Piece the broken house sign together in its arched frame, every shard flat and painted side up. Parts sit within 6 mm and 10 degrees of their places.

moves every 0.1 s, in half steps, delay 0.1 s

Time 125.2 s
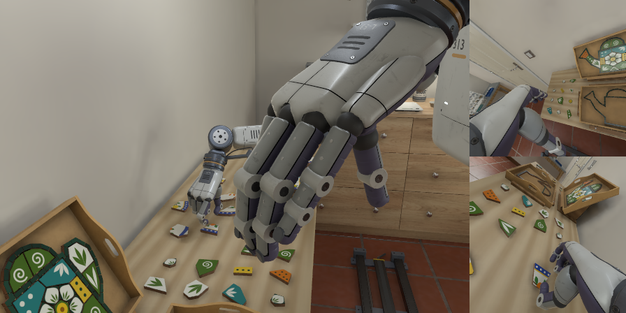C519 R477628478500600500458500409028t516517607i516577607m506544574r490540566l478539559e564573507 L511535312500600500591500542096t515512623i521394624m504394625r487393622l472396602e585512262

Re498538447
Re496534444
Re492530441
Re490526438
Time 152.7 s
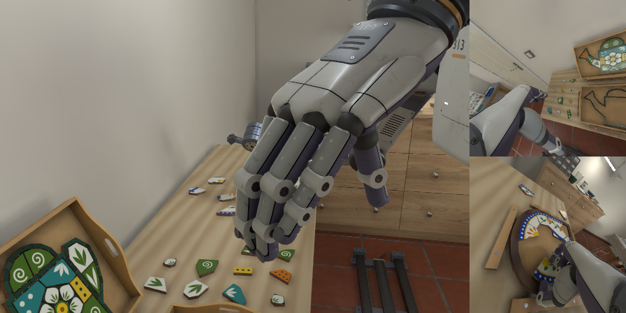C519 R522632546500600500558500581025t517520607i517575608m506545562r490543556l478542551e586588498 L511535312500600500591500542096t515512623i521394624m504394625r487393622l472396602e585512262

hold
R498500497
hold
hold
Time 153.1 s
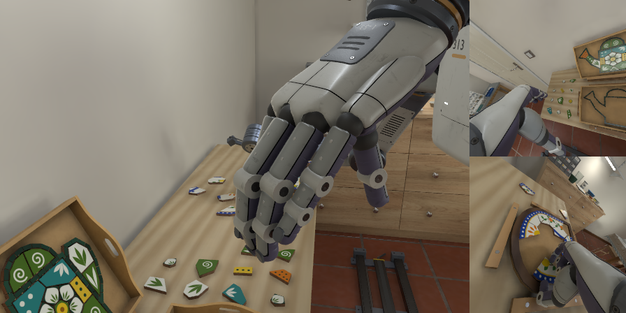C519 R522633545500600500558500581025t517520607i517575608m506545562r490543556l478542551e586589497 L511535312500600500591500542096t515512623i521394624m504394625r487393622l472396602e585512262

hold
Rt500507498i501492498
Rt500503499i500497499
Rt500499500i500501500
Rt500497501i500503500
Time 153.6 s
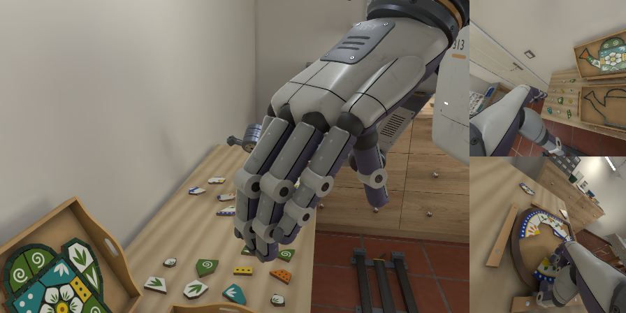C519 R522633545500600500558500581025t517520607i516575608m506545562r490543556l478542551e586589497 L511535312500600500591500542096t515512623i521394624m504394625r487393622l472396602e585512262

hold
Ri500503500m500499503r500499502l500499502
Rm500499506r500499504l501498503
Rt499499500
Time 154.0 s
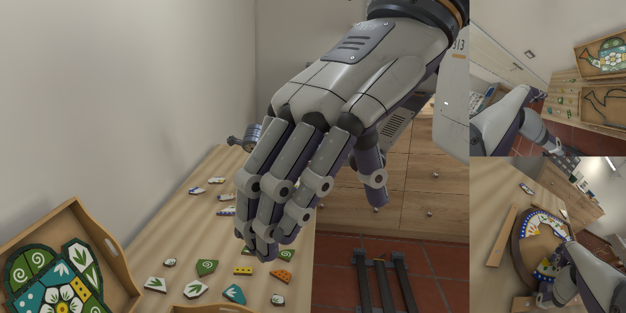C519 R522633545500600500558500581029t517517608i516578608m506544564r490542557l478541552e586589497 L511535312500600500591500542096t515512623i521394624m504394625r487393622l472396602e585512262

R500498500t499498499m500500504r500500503l501499502
R500492500t498498499r500500502l500500502
R500482500t500499500m500500503r500499503l500500502
R500464500m500500504r500498503l500499502
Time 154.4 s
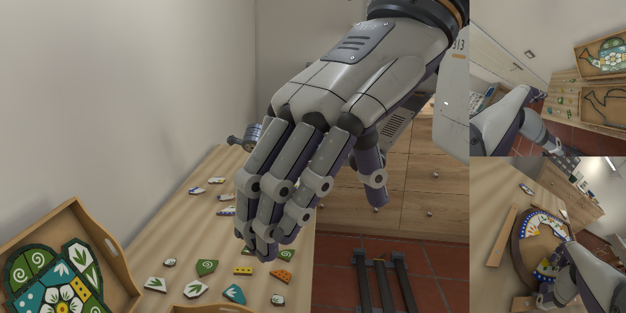C519 R522633545500600500558500581030t516516607i516579608m506544569r490541561l479540555e586588498 L511535312500600500591500542096t515512623i521394624m504394625r487393622l472396602e585512262

R500454500t501500500m500500504r500499503l501499503
R500466500m500500503
Rr500500502l500500502
Rm500500501r500500502
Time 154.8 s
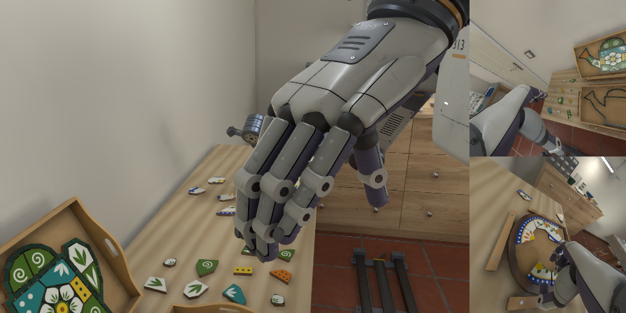C519 R522625545500600500558500581030t516516607i516579608m506543573r490540564l479539558e586588499 L511535312500600500591500542096t515512623i521394624m504394625r487393622l472396602e585512262

Rl500500501
hold
Rt500500501i499501502m500500501
Rt501496508i500506510m499501512
Rt502487515i502517516m498510532
Rt499478515i506524513m499538547
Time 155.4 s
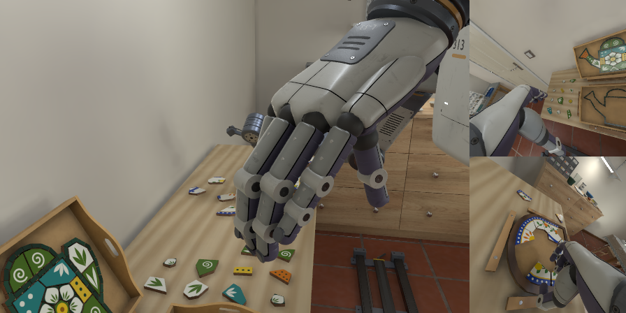C519 R522625545500600500558500581032t516515609i516581611m506543577r490540566l479539559e586588499 L511535312500600500591500542096t515512623i521394624m504394625r487393622l472396602e585512262

Rt499477509i505517507m501559539
Rt499485502i506506502m502546520
Rt499494500i503503500m502528503
Rt499498499m500512499
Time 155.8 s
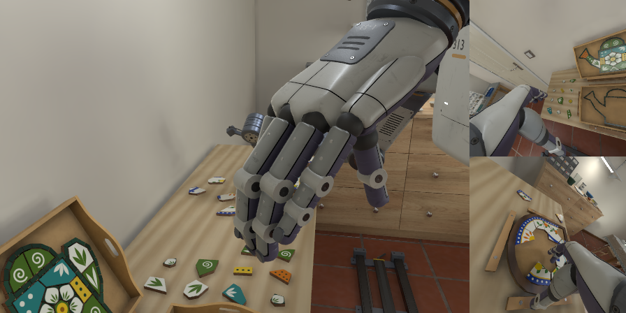C519 R522625545500600500558500581096t516489624i522603625m506597626r490540566l479539559e586588499 L511535312500600500591500542096t515512623i521394624m504394625r487393622l472396602e585512262

hold
R500500500500498500500t499505501i500497501m500496500
R495500494500492500500t499517501i500488500m500488500
R488500484500482500500
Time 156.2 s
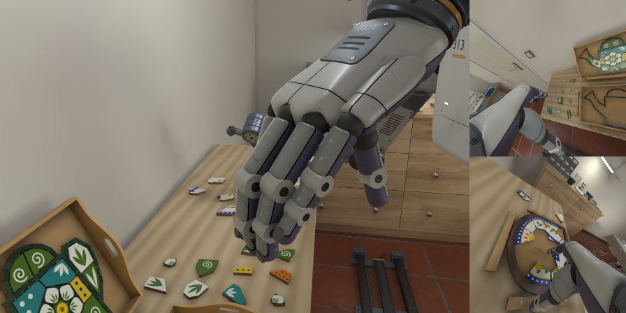C519 R522625545500600500558500581096t515489623i523604625m506605625r490540566l479539559e586588499 L511535312500600500591500542096t515512623i521394624m504394625r487393622l472396602e585512262

R475500466500466500500t500513500i501491499m500488500
R465500451500452500500t500512500i501490500m500488500e519500506
R459500443500444500500t500507500i500487500m500488500
R457500445500442500500t500507500i500488500m500494500
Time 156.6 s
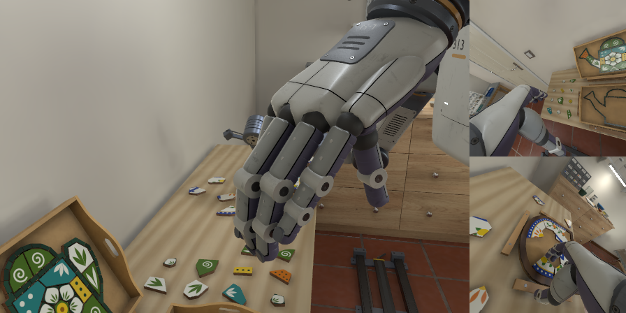C519 R517625539500600500539500592067t515507624i524590625m506588625r490540566l479539559e588588499 L511535312500600500591500542096t515512623i521394624m504394625r487393622l472396602e585512262

R458500442500440500500t500504500i500495500m500495500
R459500443498442501500t500502500i500501500m500499500
R458500442498440501500t501507499i500498500m500496499r500500498l500500499
R458500442500440500500t501500500i500499500m500499500r500501500l500501500e509490519
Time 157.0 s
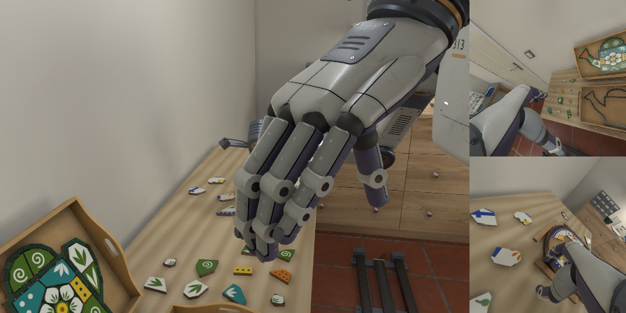C519 R508625527500600500498500600051t515514624i524580625m506580625r490540566l479539559e592588501 L511535312500600500591500542096t515512623i521394624m504394625r487393622l472396602e585512262

R458500442500442500500t500506500i500495500m500496500r500500499l500500499
R459500443498442501500t500498500i500499500m500499500r500500501l500500501
R457504445498442501500
R457510445500442500500t500497500i500502500m500501500
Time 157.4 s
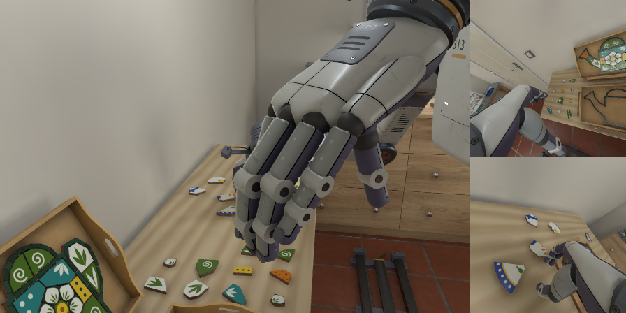C519 R499625515501600500456500590044t515518624i524577625m506577625r490540565l478539559e593586504 L511535312500600500591500542096t515512623i521394624m504394625r487393622l472396602e585512262

R465512456500454500500
R478510469498468501500
R488506484498482501500
R496502495
